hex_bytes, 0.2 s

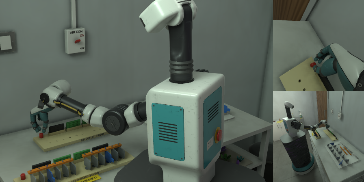R -390 765 1546, 2 100 4, -90 0 43, 12, tips 15 33 124, 24 60 126, 6 61 125, -10 41 66, -21 39 59. Base. Camera 822, 1 35 94, 100 -2 0

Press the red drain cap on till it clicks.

800800800800800800F6780282C8008007C68008007CF800800800800800800800800800800
